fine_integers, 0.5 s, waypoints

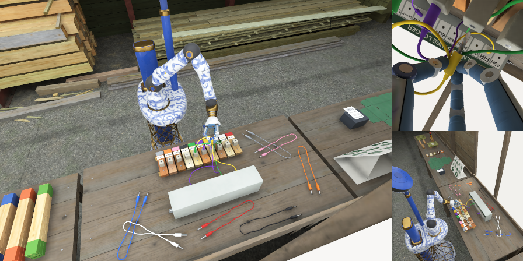R 502 250 134, 89 -26 -38, 27 96 -2, 6, tips 0 -22 146, 5 2 147, -5 2 147. Base. Camera 1153 -43 1092, -61 17 -77, 31 95 -3
50202,24974,13397,2589,19498,-1978,592,0,-2196,14582,489,204,14691,-533,178,14678,0,0,0

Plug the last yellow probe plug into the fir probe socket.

50204,24921,12366,2589,19497,-1985,1736,0,-426,13710,-2008,-1204,12692,1958,-1128,12686,33,-1,-11
